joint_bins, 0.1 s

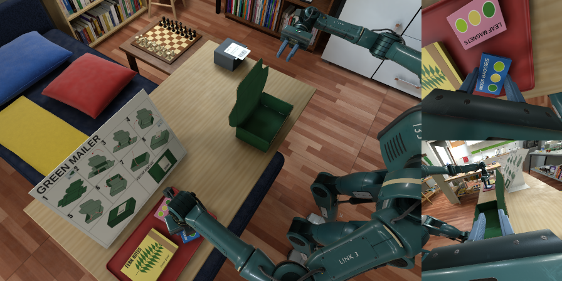R joints 61 45 -51 63 -41 83 -82, 555 -203 1027, -1 97 -25, 100 1 0, 29. L joints 57 59 -59 67 -107 86 -26, 505 483 837, 1 2 -100, -51 -86 -2, 54. Torso joints 381. Base. Camera 322 618 1704, 30 -44 -85, -82 -57 0

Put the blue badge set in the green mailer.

128 128 128 129 128 128 128 67 137 133 130 136 130 140 120 111 128 128 128 128
